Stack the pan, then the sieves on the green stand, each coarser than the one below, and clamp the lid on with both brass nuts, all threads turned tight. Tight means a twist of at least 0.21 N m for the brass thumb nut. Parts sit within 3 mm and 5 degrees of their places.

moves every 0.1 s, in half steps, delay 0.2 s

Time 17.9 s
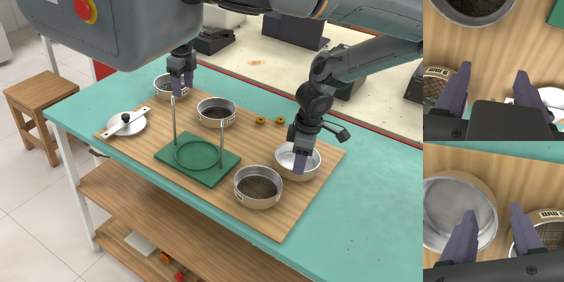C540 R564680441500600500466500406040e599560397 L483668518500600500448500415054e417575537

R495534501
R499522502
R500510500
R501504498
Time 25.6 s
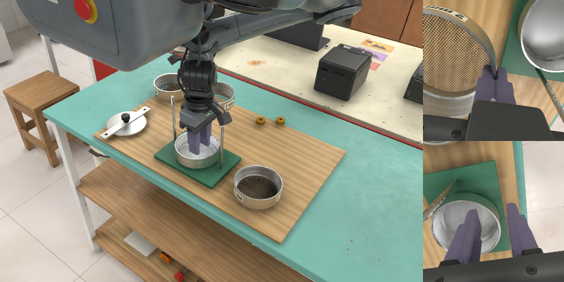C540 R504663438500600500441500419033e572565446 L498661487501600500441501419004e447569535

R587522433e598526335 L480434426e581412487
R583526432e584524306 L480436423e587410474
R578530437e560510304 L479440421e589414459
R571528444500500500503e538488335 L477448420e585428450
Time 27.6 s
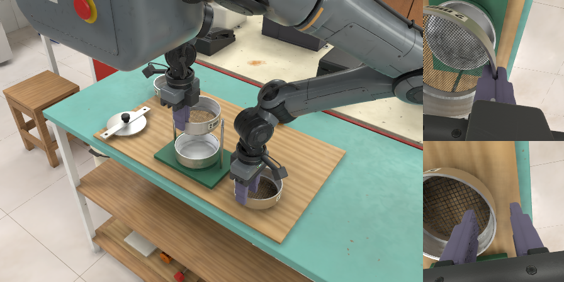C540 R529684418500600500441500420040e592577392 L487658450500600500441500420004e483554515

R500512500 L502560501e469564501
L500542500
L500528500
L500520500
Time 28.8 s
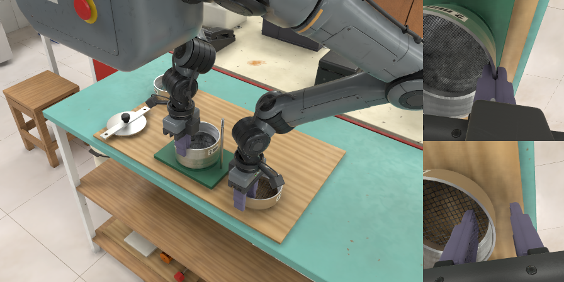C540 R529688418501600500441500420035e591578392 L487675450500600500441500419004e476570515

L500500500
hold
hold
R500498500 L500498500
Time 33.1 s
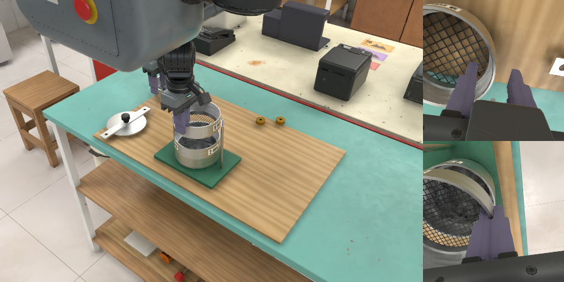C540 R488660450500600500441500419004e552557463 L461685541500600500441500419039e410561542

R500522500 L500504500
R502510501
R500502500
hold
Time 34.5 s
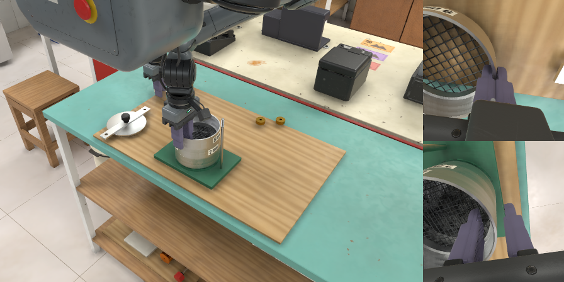C540 R488667450500600500441501419028e552563460 L461688541500600500441500419004e410562541

R500480500 L501482498
R502458504500496500503 L507464492
R506432506500488500500 L516444477
R523422516500480500504 L525432461
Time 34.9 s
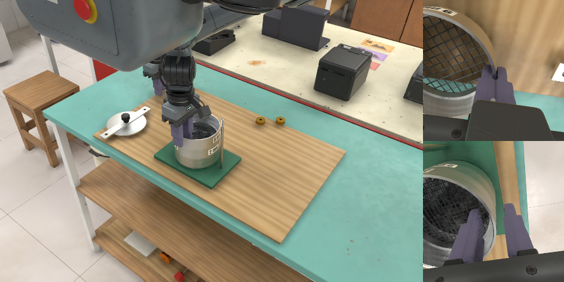C540 R488662450500600500442500419028e553560461 L461684540500600500441500419004e409560542

R549430535500474500500 L534430446
R569454552500472500500e564432477 L538432434e521478508
R582486561498472499500e566450466 L541434429e534480508
R586512563498472499505e560472461 L536440426499500502500e542484508
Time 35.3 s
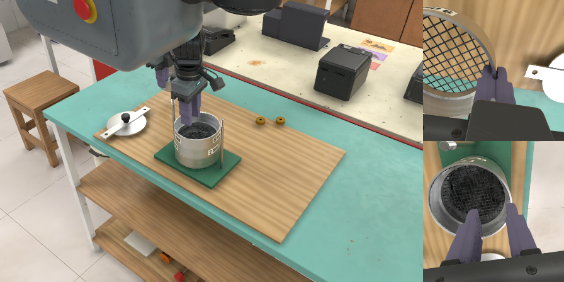C540 R497647457500600501457501410032e563546459 L468669529501600500441500419004e410555544

R586526563500472500500e552486463 L535442423
R584532562500472500500e541492468 L539444421
R584536562500472500500e527496477 L537448420
R584538562500472500504e519498483 L535450416
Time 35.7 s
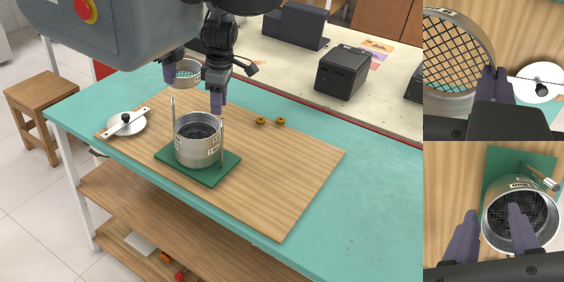C540 R516652471500600500478500403037e574542451 L476656512500600500441500419004e420552545

R583538564502472501500e518514481 L534452413e586480495
R582538561502472501500e516528479 L532454412e601466489
R582540559501472498500e512536484 L530456411e612452477
R581540560501472498505e502536492 L524462410e609460468
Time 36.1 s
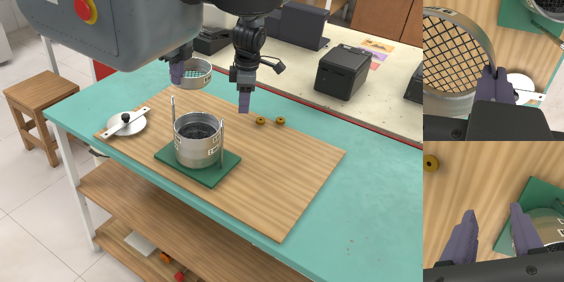C540 R534660485500600500499500400041e578544447 L483645493500600500441500419004e439548543

R580542562502472501500e495538497 L522466406e612460458
R581542560502472501500e487538502 L518472402e613468448
R582540559501472498500 L513476401
R577538558501474498504 L507484405e597478432
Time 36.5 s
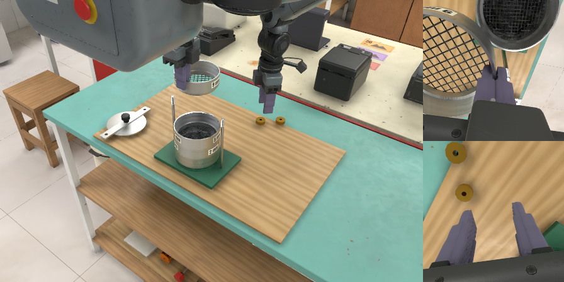C540 R553670498499600500520500402046e577553447 L488638472500600500441500419004e463539534

R573534558501476498500 L499494414
R559526546501480498500e458538520 L496498431
R538516531502486501500e467532513 L495500453
R521512516502492501500e479522504 L497502477
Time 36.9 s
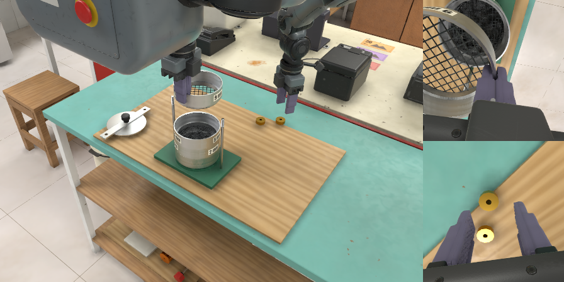C540 R568677510500600500537500407050e568560452 L488636453500600500441500419004e481538520

L498502492
hold
hold
hold
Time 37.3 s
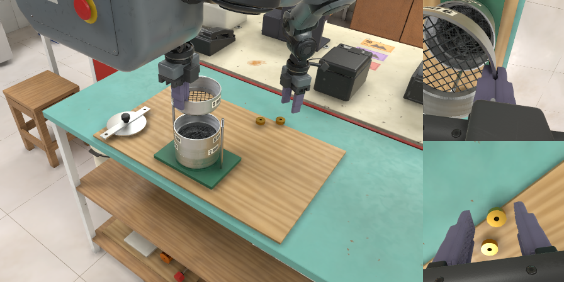C540 R571678512500600500540500409050e565563453 L487637450500600500441499419004e483539518

L502508501
L502520501503500499500
L500540500
L500556500
L500562500
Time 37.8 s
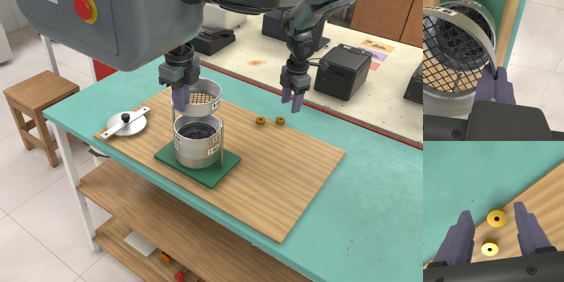C540 R571678512500600500540501409050e566563452 L488640450500600500441500419004e484542517

L500558500
L500544500
L500530500
L500522500
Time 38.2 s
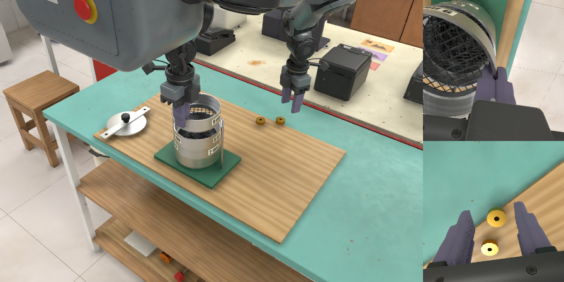C540 R571678512500600500540500408050e566563452 L487653450500600500441500419004e483552516

L500516500
L501508503
hold
hold
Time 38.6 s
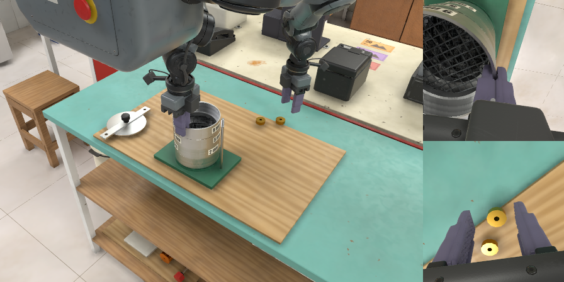C540 R571678512500600500540500408050e566563452 L488657450500600500441500419004e482554515

L500502500500500500524
hold
hold
hold
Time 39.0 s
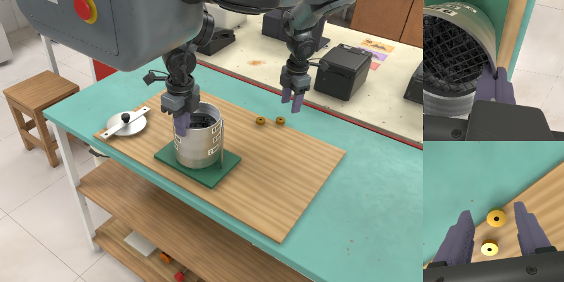C540 R571678512500600500540501408050e566563452 L488657450500600500441500419004e482554516

L500502500
hold
L500492500
L500480500
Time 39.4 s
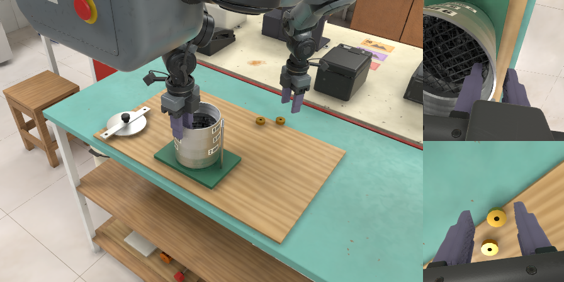C540 R571678512500600500540501409050e566563452 L488658450500600500441500419028e482554516

L496460502e504468505
L492436509e502446513
L475434527500500500505e482446531
L449454552
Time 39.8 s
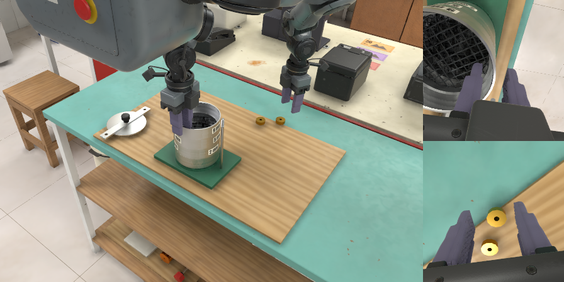C540 R571678512500600500540501408050e566563452 L487651451500600500441500419028e483547517

L430482568501500503507
L426506573
L427524571500500500506
L427532571e363540569
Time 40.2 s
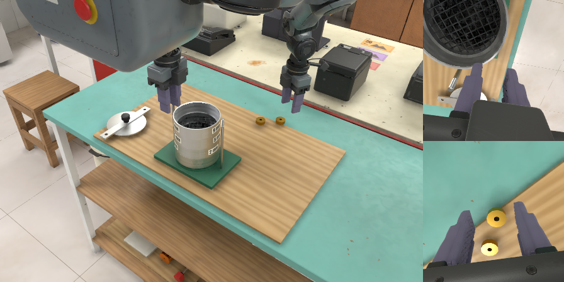C540 R571678512500600501540501409050e566563452 L476643462500600500441500419035e469542530

L428538572500500500503e324562565
L428542569e301564544
L429544570500500500503e289552517
L428544572e299528492
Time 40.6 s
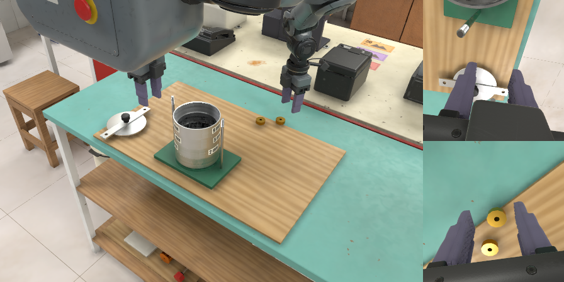C540 R571678512500600501540501409050e566563452 L460651478500600500441500419041e433553544

L428544572e319508474
L431544571503502499500e342498462
L433544568502502501505
L439540562
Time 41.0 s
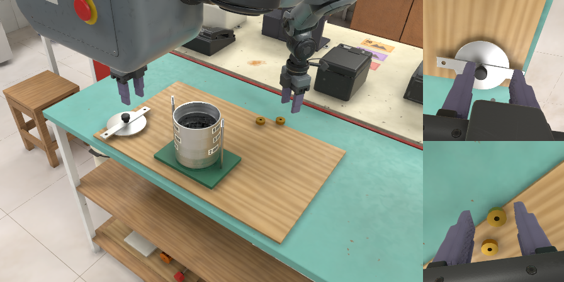C540 R571678512500600501540501409050e566563452 L445660493500600500441500419044e393556539

L451532548
L468522532
L484512516
L494504506
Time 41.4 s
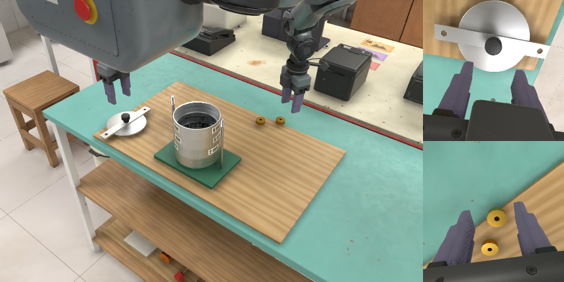C540 R571678512500600501540501409050e566563452 L432668506499600500440500420049e378553533

hold
hold
hold
L506508497
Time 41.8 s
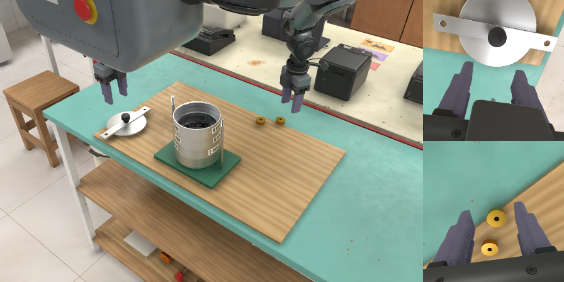C540 R571678512500600500540501408050e566563452 L431669507499600500440500420049e377553533

L512520491
L523540484
L528554479
L523556484
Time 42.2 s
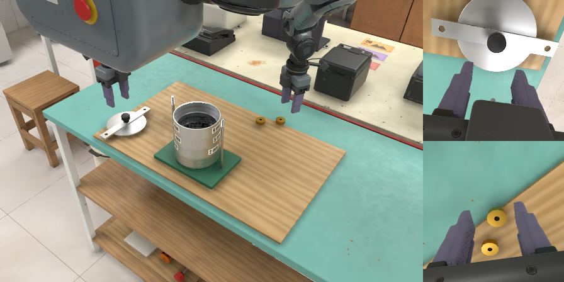C540 R571678512500600500540501408050e566563452 L434674505499600500440500420049e382557534

L512550491501500498500
L505540496
L501528498e502520492
L500514500e495512493
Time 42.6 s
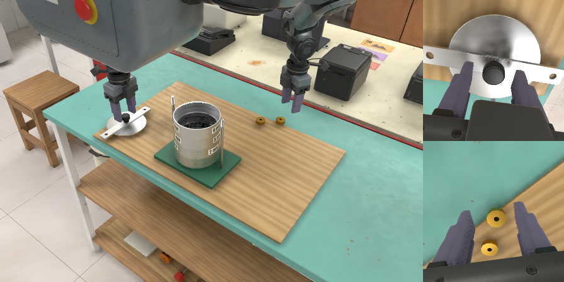C540 R571678512500600500540500409050e566563452 L437685502500600500440500420049e389565535

hold
hold
hold
L500500500500500500460
L500500500500500500460
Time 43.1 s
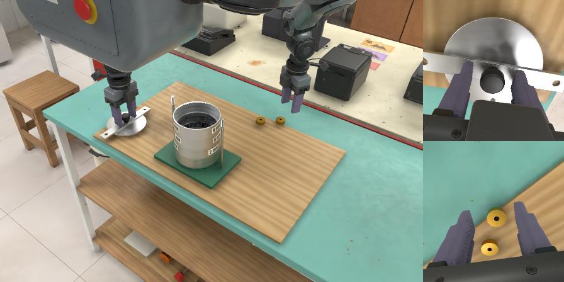C540 R571678512500600500540501409050e566563452 L437687502500600500440500420049e388566534

L500500500500500500460
hold
L500500500500500500462
hold
L500498500
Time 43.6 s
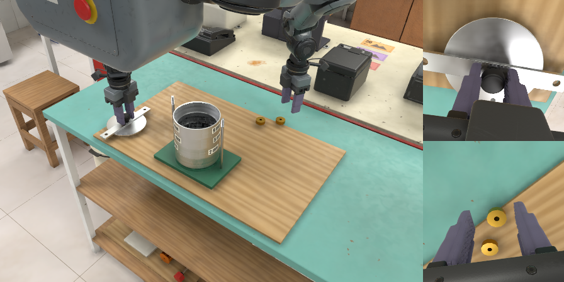C540 R571678512500600500540501408050e566563452 L437687503500600500440500420027e388566534

L500488500500502500500
L502472501500506500500
L505450499500516500500
L508430493500528500500
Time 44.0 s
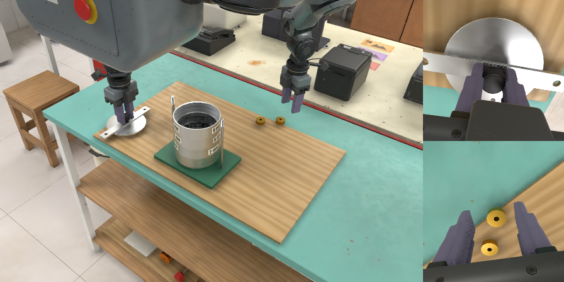C540 R571678512500600500540500408050e566563452 L437685502500600500439500421027e387565534

L515422490500534500500
L520424489499536502500
L526426483499536502500e526476519
L532428481500536500500e538478522
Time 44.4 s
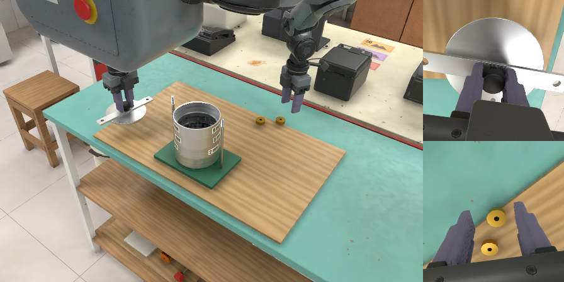C540 R571678512500600500540501409050e566563452 L439670501500600500424500435027e386559536

L538432483500536500500e550480525
L544434484500536500500e564480525
L554436490500536500500
L563440495500534500500
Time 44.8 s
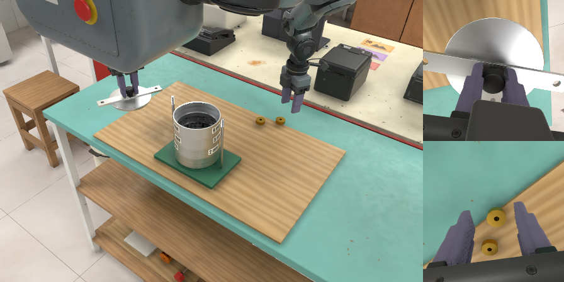C540 R571678512500600500540500408050e566563452 L447655497500600500409500458027e397554541

L566444490499534502500e596468521
L566448482500536500500e608448516
L564454473500536500500e617438510
R500500500 L559460465500536500500e612448498
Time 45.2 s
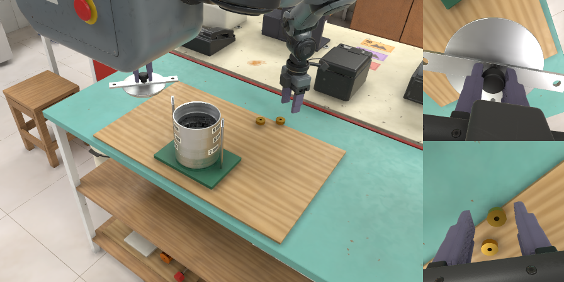C540 R571678512500600500540500408050e566563452 L460642495500600500401500484027e417546546

L559466458500536500500e608458489
L559470451500536500500e612454477
L555478444500536500500e610462469
L552486438498536499500e600482463
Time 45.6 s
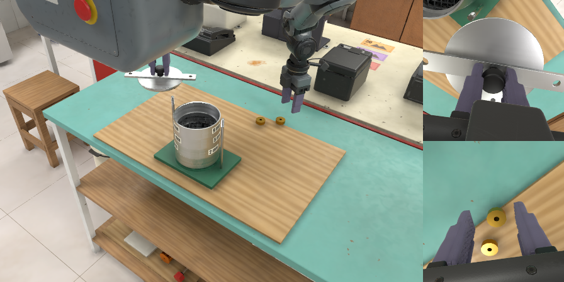C540 R571678512500600500540500408050e566563452 L473634486500600500401500512027e443535543

L550494434498534499500
L551498435500534500500
L556504443500534500500e588486444
L558510452500532500500e574480448
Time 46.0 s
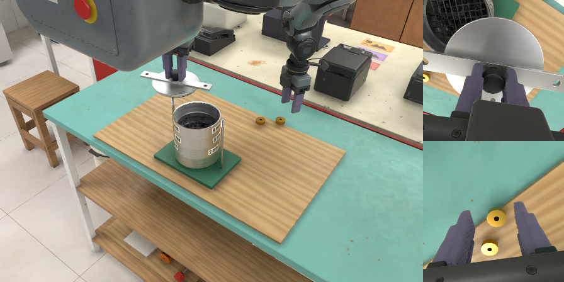C540 R571678512500600500540500409050e566563452 L485631473500600500408500538027e464534534

L546510469498526499500e546488464
L529506482498516499500e525500477
L513502494500508500500
hold
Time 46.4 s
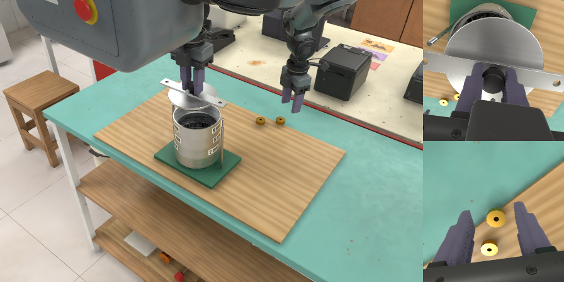C540 R571678512500600500540500408050e566563452 L496633463500600500418500557027e476531525

hold
hold
R495506497 L500510500
R487516495 L500522500
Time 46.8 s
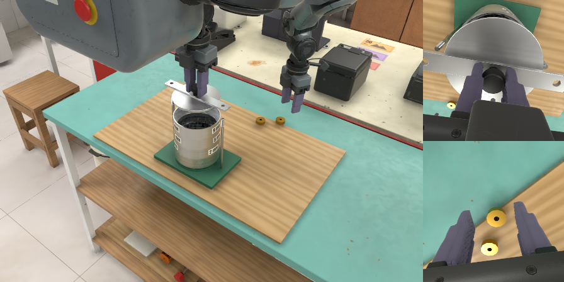C540 R571678512500600500540501408050e566563452 L497634463500600500419500559027e476531525

R475530490 L500530500
R470540487 L500532500
R474544489 L500528500
R485542494 L500520500
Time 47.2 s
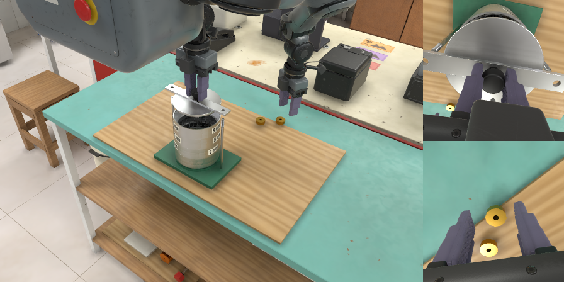C540 R567683510500600500540500409050e564567452 L497639463500600500419500559027e477536524

R492534498 L500520500
R496524500 L502524501
R500512500 L500524500
L500520500
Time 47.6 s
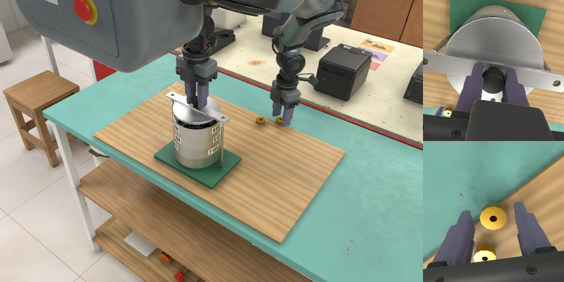C540 R564691509500600500540500408050e559573452 L497645463500600500419500559027e477540524

L502510501
hold
hold
R500500500498500499460 L499502502500500500519
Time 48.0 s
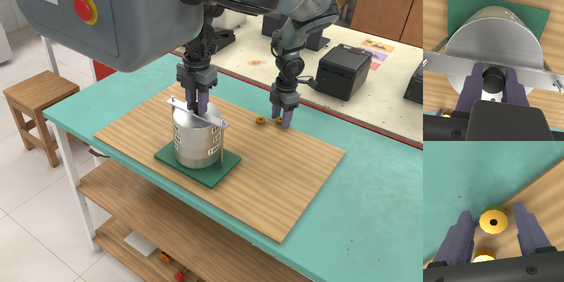C540 R564692509500600500540501408050e558573452 L497648463500600500419500559027e477542524

R500500500498500499460
R499500502500500500460
hold
R500500500500500500460
